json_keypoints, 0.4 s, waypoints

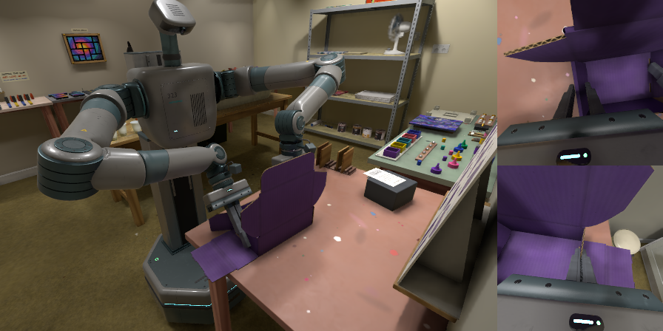R 589 -115 20, 63 -4 -77, -7 -100 0, 2. L 584 91 48, 17 -3 -98, -8 -100 2, 27. Base. Camera 999 -450 524, -68 58 -45, 66 75 -3
{"right": {"points": [513.0, -110.0, 112.2, 589.7, -103.6, 19.6, 588.3, -125.7, 19.5]}, "left": {"points": [563.5, 95.1, 166.6, 582.3, 67.4, 49.0, 586.0, 114.5, 48.0]}, "base": [0.0, 0.0, 0.000]}

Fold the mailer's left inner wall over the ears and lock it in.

{"right": {"points": [518.3, -111.0, 95.5, 592.5, -105.4, 0.8, 591.2, -125.3, 0.8]}, "left": {"points": [561.9, 100.4, 155.1, 585.0, 76.5, 37.5, 588.3, 123.4, 38.0]}}
